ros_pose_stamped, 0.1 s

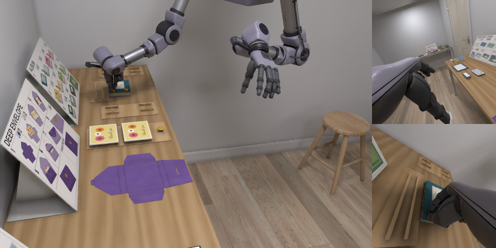R 420 -387 48, -1 -2 -100, -73 -68 2, 5, tips 15 37 124, 21 57 125, 5 57 125, -11 40 66, -27 38 60. L 330 400 300, 45 18 -87, -30 -89 -34, 96, tips 15 12 123, 26 -105 124, 5 -106 125, -16 -106 122, -40 -102 103. Base. Camera 1122 1032 752, -55 -66 -50, -78 63 3
right_pose: {position: {x: 0.4199, y: -0.3867, z: 0.0478}, orientation: {x: 0.917, y: -0.399, z: -0.001, w: 0.011}}
right_gripper: {position: 0.0052}
right_thumb: {thumb_x: 0.0152, thumb_y: 0.0368, thumb_z: 0.1242}
right_index: {index_x: 0.0213, index_y: 0.0573, index_z: 0.1252}
right_middle: {middle_x: 0.0050, middle_y: 0.0567, middle_z: 0.1249}
right_ring: {ring_x: -0.0113, ring_y: 0.0402, ring_z: 0.0659}
right_little: {little_x: -0.0271, little_y: 0.0378, little_z: 0.0597}
left_pose: {position: {x: 0.3297, y: 0.4000, z: 0.2996}, orientation: {x: -0.950, y: 0.188, z: -0.211, w: 0.136}}
left_gripper: {position: 0.0960}
left_thumb: {thumb_x: 0.0150, thumb_y: 0.0120, thumb_z: 0.1231}
left_index: {index_x: 0.0259, index_y: -0.1054, index_z: 0.1244}
left_middle: {middle_x: 0.0050, middle_y: -0.1062, middle_z: 0.1253}
left_ring: {ring_x: -0.0161, ring_y: -0.1064, ring_z: 0.1217}
left_little: {little_x: -0.0397, little_y: -0.1020, little_z: 0.1032}
base: {forward: 0.0000, left: 0.0000, turn_left: 0.000}

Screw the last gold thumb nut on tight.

right_pose: {position: {x: 0.4196, y: -0.3839, z: 0.0425}, orientation: {x: 0.916, y: -0.401, z: -0.001, w: 0.008}}
right_gripper: {position: 0.0063}
right_thumb: {thumb_x: 0.0153, thumb_y: 0.0369, thumb_z: 0.1242}
right_index: {index_x: 0.0215, index_y: 0.0576, index_z: 0.1255}
right_middle: {middle_x: 0.0050, middle_y: 0.0585, middle_z: 0.1271}
right_ring: {ring_x: -0.0116, ring_y: 0.0400, ring_z: 0.0653}
left_pose: {position: {x: 0.3294, y: 0.4009, z: 0.3000}, orientation: {x: -0.950, y: 0.188, z: -0.211, w: 0.136}}
base: {forward: 0.0001, left: 0.0000, turn_left: 0.000}
